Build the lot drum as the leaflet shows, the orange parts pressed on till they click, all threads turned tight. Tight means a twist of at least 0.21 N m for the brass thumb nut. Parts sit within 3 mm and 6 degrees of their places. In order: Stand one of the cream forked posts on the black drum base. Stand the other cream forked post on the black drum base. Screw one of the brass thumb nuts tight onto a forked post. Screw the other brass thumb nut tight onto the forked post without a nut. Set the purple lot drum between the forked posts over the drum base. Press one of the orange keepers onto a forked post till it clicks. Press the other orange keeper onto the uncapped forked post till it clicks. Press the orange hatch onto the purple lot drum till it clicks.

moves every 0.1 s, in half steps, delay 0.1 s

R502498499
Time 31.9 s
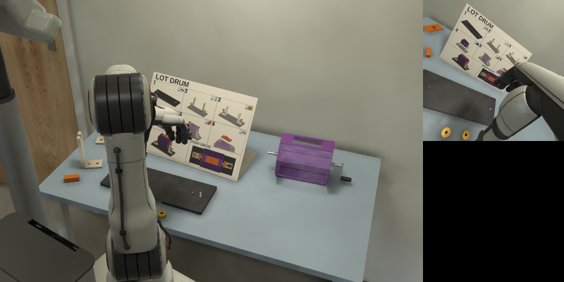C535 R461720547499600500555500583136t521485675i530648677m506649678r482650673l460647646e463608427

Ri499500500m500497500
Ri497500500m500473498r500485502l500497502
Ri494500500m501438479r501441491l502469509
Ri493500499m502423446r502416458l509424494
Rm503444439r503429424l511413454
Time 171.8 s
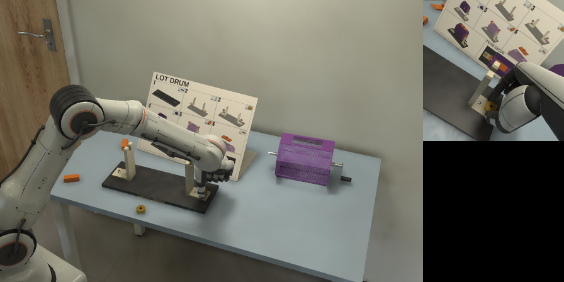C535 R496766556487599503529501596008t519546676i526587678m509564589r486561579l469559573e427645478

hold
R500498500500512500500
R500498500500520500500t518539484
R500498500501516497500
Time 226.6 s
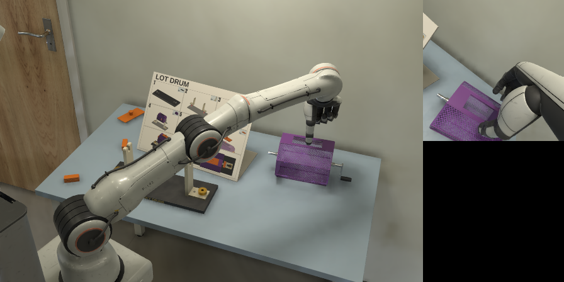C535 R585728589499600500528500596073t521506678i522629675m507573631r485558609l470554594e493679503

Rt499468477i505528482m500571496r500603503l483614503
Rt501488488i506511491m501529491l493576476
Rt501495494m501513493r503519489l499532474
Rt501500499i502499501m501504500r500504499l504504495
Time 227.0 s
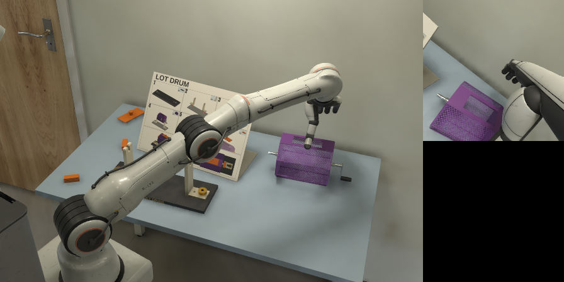C535 R585728589499600500528500596136t520449651i528683648m505678653r482679647l454669629e493679503

R496516497t500505503i500495506m500498505r500498504l504495505
R496540497m500496505
R496562497501500497500t500506504i500495505m500494505r500495505l502494506
R498572496t500505504i500495505m500494505r500495505l500493506
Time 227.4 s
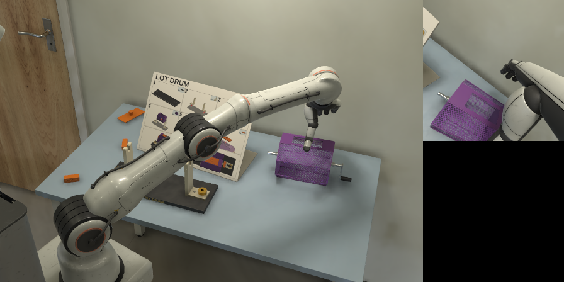C535 R585732589499600500528500596136t521452652i530680652m505680655r482681648l460667630e492677503

R498572496t500504506i500495505m500495505r500495505l500493506
R498572496t500504507i500495505m500495505r500495505
R497558499t500505506i500495505m500495505r500495505l500497503
R497540499t500505504i500495505m500495505r500495505l500496503
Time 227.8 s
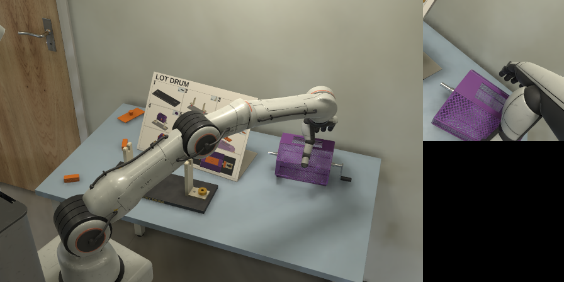C535 R585748588500600500528499596136t521457659i530674658m505674660r483675654l460659637e492676502

R497520499i500495505m500495505r500495505l500495504
Rt500503501i500494505m500494505r500494505l500494504
Rt500502500i500494505m500494504r500494505l500493505
Rt500504501i500493505m500494504r500494504l500492505
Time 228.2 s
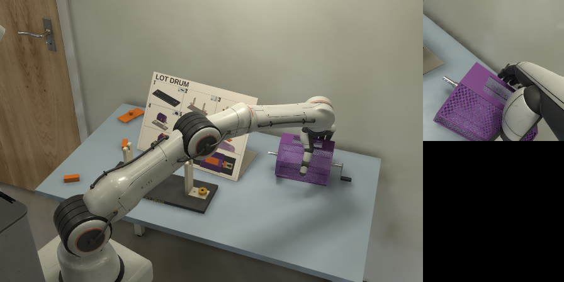C535 R585754588500600501528499596136t521463663i530668664m506667667r483669660l460653642e492676503

Rt500505503i500493505m500494504r500494504l500495503
Rt500505503i500493504m500495503r500494504
R499498498t500505503i500494504m500495503r500495504l500502499
Rt500505503i500494503m500495503r500495503l500503498
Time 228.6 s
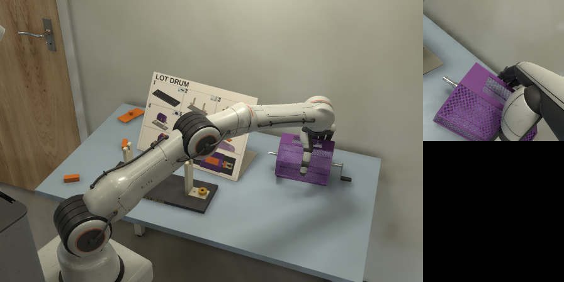C535 R585754588501600501528499596136t521469666i529660671m506659672r483661666l460646647e492676503

Rt500505503i500495503m500495503r500494503
Rt500504503i500499500m500495503r499494503
Rt500505503m500495503r499495503
Rt500505503m500495502r500496503
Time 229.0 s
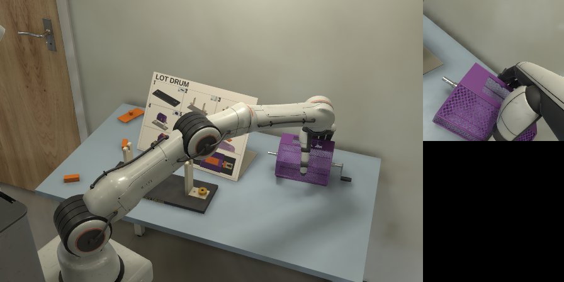C535 R585754588501600501528499596136t521475670i529655673m506653675r483654670l461645647e492676503

Rt500505503m500495502r500496502
Rt500504503i500501500m500500499r500494501
Rt501503501m500499500r500498500l499502499
Rt501515503i500494502m500496500
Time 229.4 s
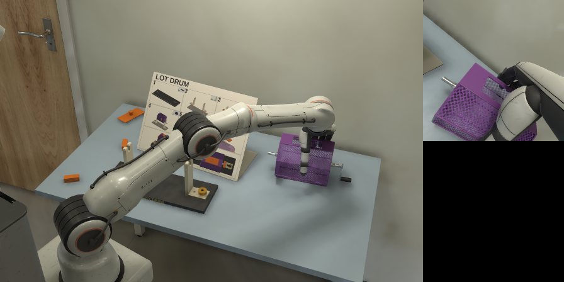C535 R585754588501600501528499596136t521478673i529656673m506650677r482650673l461644647e492676503

Rt501529506i500487504m500492502r500496501
Rt500535506i500485504m500489502r501496501
Rt499529504i500486504m500487502r501495501
Rt498528504i500485504m500486502r501494502l500501500
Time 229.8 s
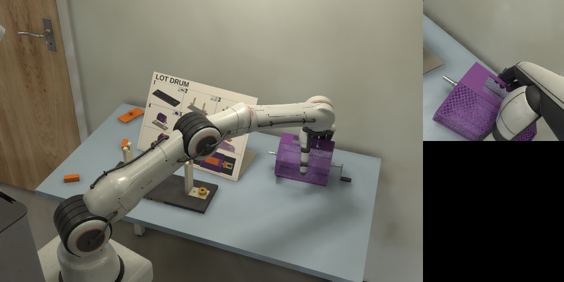C535 R585754588501600501528499596136t522484674i529654673m505651677r482651672l461645647e492676503

hold
Rl500499501
Rm501486502r501492502l500502499
hold
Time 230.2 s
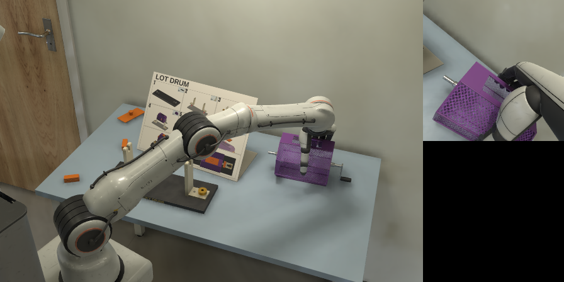C535 R585754588501600501528499596136t522485674i530654673m505652677r482651672l460646646e492676503

Rt497527504i500484505m501485502r501491502l500499500
R497500499
Rt496526504l499500500
Rl500504498
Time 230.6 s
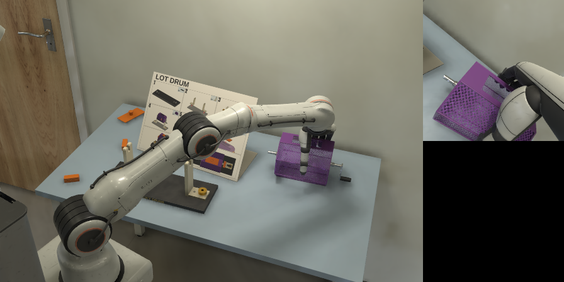C535 R585754588501600501528499596136t522485675i530654673m506652677r482652672l461645647e492676503

R499486498
R499466498t496527504r501492502l500501500
R499430498l500498501
R497396499
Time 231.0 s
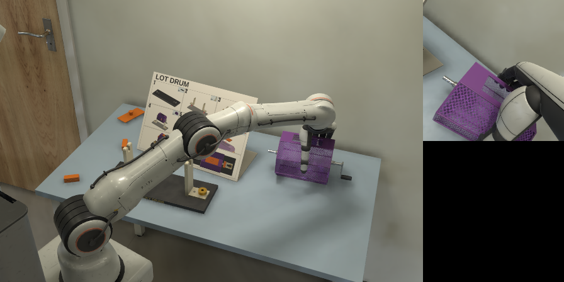C535 R585750588500600500528499596136t521484674i530654673m506652677r482651672l460648645e492676503

R495380498i499485504l500498501
R489372497r501491502l499501499
R471378488500502500500
R448392478
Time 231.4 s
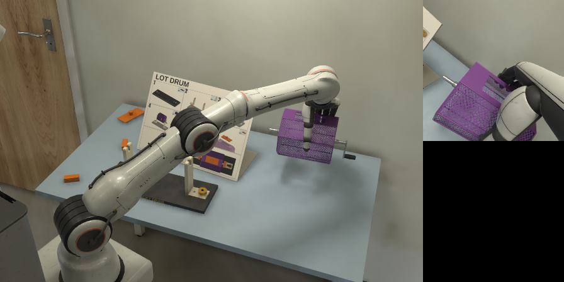C535 R584726588501600501528499596136t521484674i530653673m506651677r482651672l461644648e490673502

R430418471
R422444469
R420464468
R411474463499500503500
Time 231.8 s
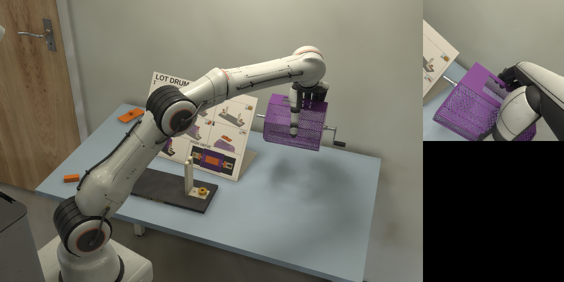C535 R569711581501600501529498596136t521483674i530653673m506651678r482651672l461643648e478653495

R399478458499502503500
R390482454
R384482451
R381482450t496527504l500503498
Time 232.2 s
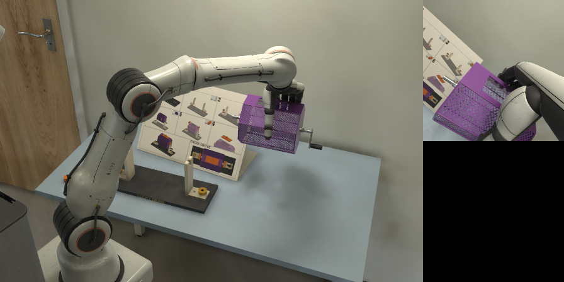C535 R547708572501600502530498595136t521483674i529653673m506651678r482651672l461643648e458637484

R384482451
R382482452497502504500
R384480452
R381480459
